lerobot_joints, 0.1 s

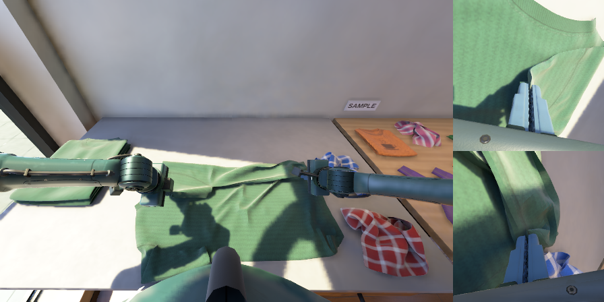R joints 79 59 -113 105 -159 43 -4, 543 -294 837, 70 0 -71, 71 0 70, 2. L joints 87 51 -111 121 49 -67 -7, 447 194 868, 42 1 -91, 91 1 42, 3. Torso joints 400. Base. Head 0 41. Camera 113 0 1336, 75 0 -66, 0 -100 0
{"right_j1.pos": 79.0, "right_j2.pos": 59.3, "right_j3.pos": -112.6, "right_j4.pos": 105.5, "right_j5.pos": -158.9, "right_j6.pos": 43.1, "right_j7.pos": -3.8, "right_grip.pos": 2, "left_j1.pos": 86.8, "left_j2.pos": 50.9, "left_j3.pos": -110.6, "left_j4.pos": 121.5, "left_j5.pos": 49.5, "left_j6.pos": -66.9, "left_j7.pos": -6.8, "left_grip.pos": 3, "t1.pos": 400.4, "forward.pos": 0.0, "left.pos": 0.0, "turn_left.pos": 0.0, "pan.pos": 0.0, "tilt.pos": 41.4}

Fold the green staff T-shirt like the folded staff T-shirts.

{"right_j1.pos": 78.8, "right_j2.pos": 59.4, "right_j3.pos": -112.6, "right_j4.pos": 105.5, "right_j5.pos": -159.4, "right_j6.pos": 43.0, "right_j7.pos": -3.6, "right_grip.pos": 0, "left_j1.pos": 88.3, "left_j2.pos": 48.7, "left_j3.pos": -109.2, "left_j4.pos": 115.2, "left_j5.pos": 62.3, "left_j6.pos": -66.5, "left_j7.pos": -14.9, "left_grip.pos": 0, "t1.pos": 400.4, "forward.pos": -0.1, "left.pos": 0.0, "turn_left.pos": 0.0, "pan.pos": 0.0, "tilt.pos": 41.4}
